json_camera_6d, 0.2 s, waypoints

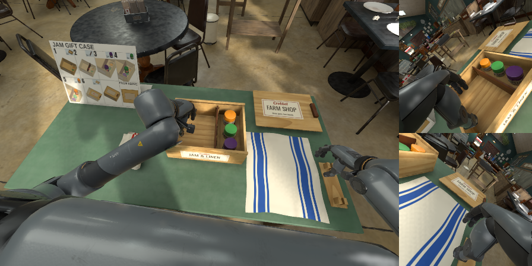R 471 117 601, -1 54 84, 10 -84 53, 60, tips 17 9 124, 27 85 125, 6 85 125, -13 40 67. L -49 -31 571, 0 53 85, -37 79 -49, 60, tips 17 -8 123, 27 -85 124, 6 -85 124, -13 -40 66. Base. Head 8 58. Camera 667, 0 -53 -85
{"right": {"position": [0.471, 0.117, 0.601], "rotation": [-0.995, -0.087, 0.047, 0.099, -0.840, 0.533], "gripper": 0.060, "thumb": [0.017, 0.009, 0.124], "index": [0.027, 0.085, 0.125], "middle": [0.006, 0.085, 0.125], "ring": [-0.013, 0.040, 0.067]}, "left": {"position": [-0.049, -0.031, 0.571], "rotation": [0.929, 0.315, -0.196, -0.371, 0.788, -0.491], "gripper": 0.060, "thumb": [0.017, -0.008, 0.123], "index": [0.027, -0.085, 0.124], "middle": [0.006, -0.085, 0.124], "ring": [-0.013, -0.040, 0.066]}, "base": [0.000, 0.000, 0.000], "head": [0.139, 1.012]}

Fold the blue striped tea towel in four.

{"right": {"position": [0.477, 0.138, 0.636], "rotation": [-0.991, -0.118, 0.067, 0.136, -0.841, 0.523], "gripper": 0.060, "thumb": [0.017, 0.008, 0.124], "index": [0.027, 0.085, 0.125], "middle": [0.006, 0.085, 0.125], "ring": [-0.013, 0.040, 0.067]}, "left": {"position": [0.013, -0.011, 0.573], "rotation": [0.944, 0.280, -0.173, -0.329, 0.801, -0.500], "gripper": 0.061, "thumb": [0.017, -0.008, 0.123], "index": [0.027, -0.085, 0.124], "middle": [0.006, -0.085, 0.124], "ring": [-0.013, -0.040, 0.067]}, "base": [0.000, 0.000, 0.000], "head": [0.137, 1.012]}
